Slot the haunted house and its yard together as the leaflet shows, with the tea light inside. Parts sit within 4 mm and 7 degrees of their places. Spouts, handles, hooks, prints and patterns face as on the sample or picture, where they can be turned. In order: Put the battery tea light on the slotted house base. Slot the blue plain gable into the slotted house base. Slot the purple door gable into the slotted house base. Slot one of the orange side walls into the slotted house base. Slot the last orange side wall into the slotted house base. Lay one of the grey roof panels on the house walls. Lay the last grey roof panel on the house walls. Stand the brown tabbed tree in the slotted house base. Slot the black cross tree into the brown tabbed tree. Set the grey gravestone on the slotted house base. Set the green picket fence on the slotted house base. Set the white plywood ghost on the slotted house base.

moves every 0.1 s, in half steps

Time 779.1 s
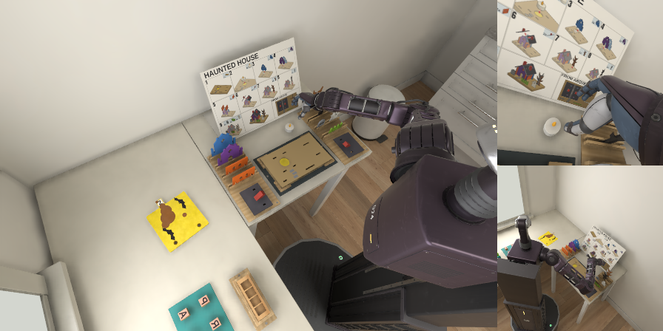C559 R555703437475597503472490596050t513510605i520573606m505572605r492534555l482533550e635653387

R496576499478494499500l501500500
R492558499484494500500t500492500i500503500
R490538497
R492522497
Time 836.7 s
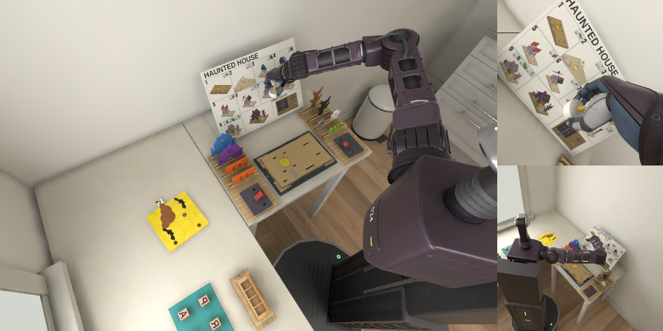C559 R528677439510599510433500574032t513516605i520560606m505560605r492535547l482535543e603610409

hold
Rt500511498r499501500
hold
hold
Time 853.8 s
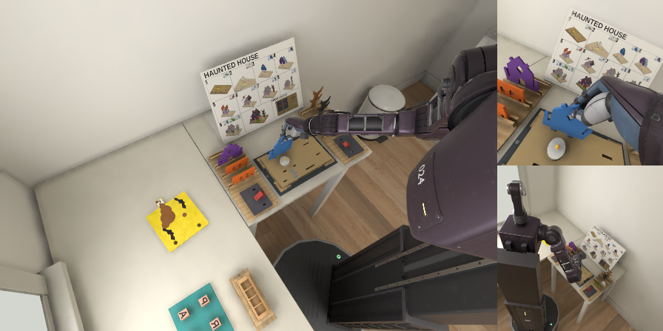C559 R538695398465593489452492587000t512531604i520542605m505543605r492536547l481535542e624629364

hold
R501500496504502499500
R501500496507506497500
R499502494
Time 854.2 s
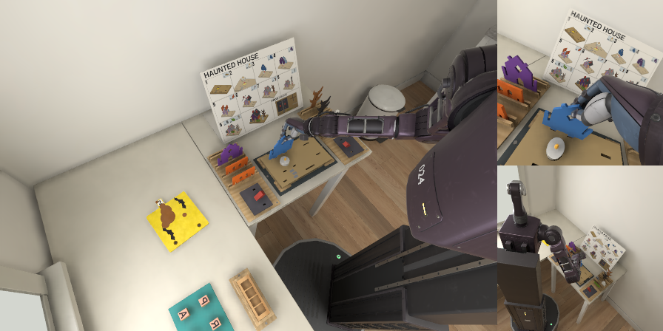C559 R538695398466594493454490588000t512531604i520542605m505543605r492536547l481535542e624630362

R497504495502502498500
R498506498
R498508500
hold
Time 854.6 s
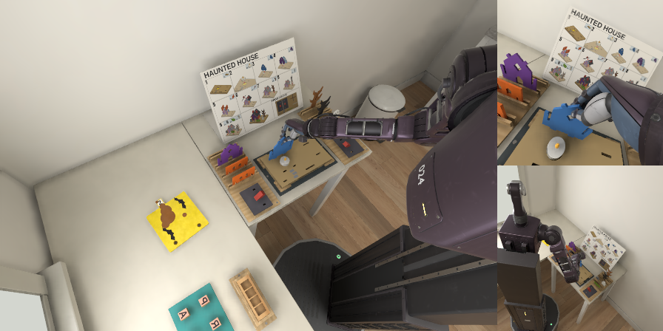C559 R538696398466594493454490588000t512531604i520542605m505543605r492536547l481535542e623631361

R498502498
hold
hold
hold
R498504500
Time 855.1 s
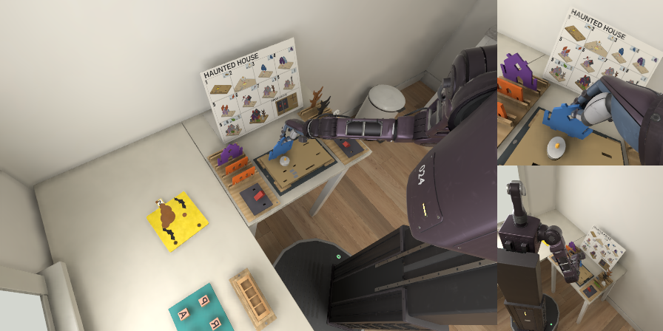C559 R538696397466594493454490588000t512531604i520542605m505543605r492536547l481535542e623631361

R498510500
R498514498
R500516498
R500516498
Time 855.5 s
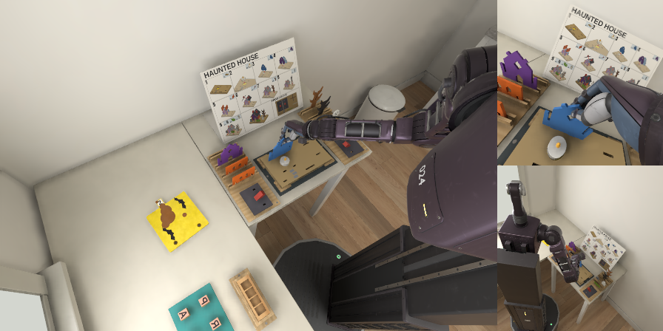C559 R538698397466594493454490588000t512531604i520542605m505543605r492536547l481535542e622632360

R498516500
hold
hold
hold
R498506498t505529486i495485493m499487493
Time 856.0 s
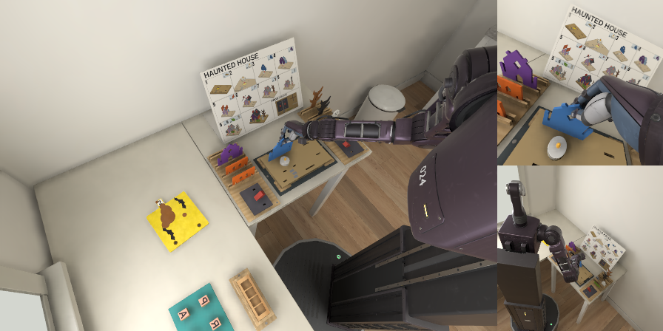C559 R538698398465594493454489588000t512531604i520542605m505543605r492536547l481535542e622632360

R500500498t501511497i498495498m500495498
R500498498500500500500t500499500i500501500m500501500
R498498500t500497500i500504501m499503500
R500492500t500496499i500505500m499505499
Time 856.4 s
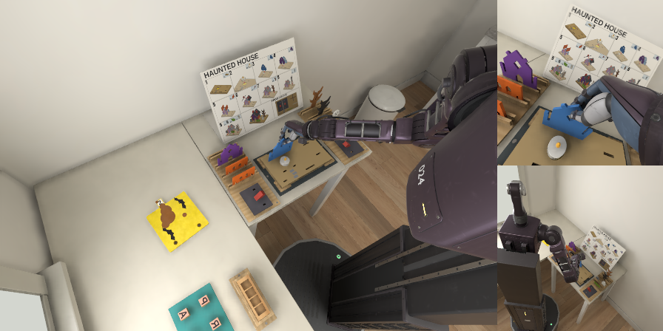C559 R538698398466594493454490588003t512529604i520544606m505545605r492536547l481535542e622632360

R504482499t500488499i500515499m500515499r500500503l501498502
R504466499502500500500t500490500i500512499m500513500r500499503l501499504e518486515
R496454497504500501500t500495501i500510500m501508501r500498506l500499503
R463452492510502500500r500499503l500499505
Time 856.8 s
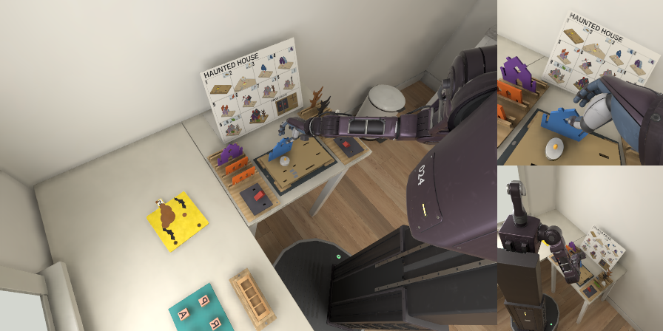C559 R539694398465594494454489588025t512519604i520556605m505558605r492535550l482533545e625630362

R427458487514504500500r500500503
R398466480518502501500t500501500r500500502
R388472479516502500500
R384478480510498502500r500500502l500500501e404526493
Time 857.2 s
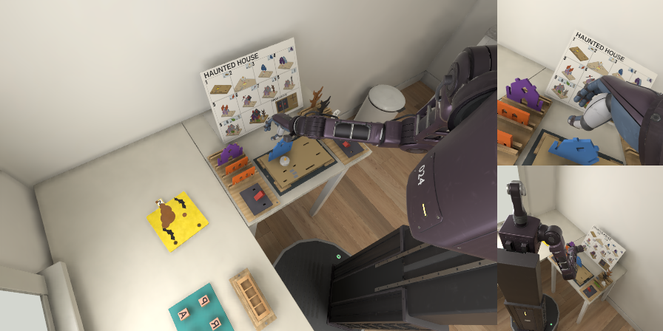C559 R522685395465594504455479587026t512520605i520558606m505558606r492534554l482532549e613636358

R385484483502494502500
R393498484490490502500r500500501
R401510485481488503500
R423526488481488503500
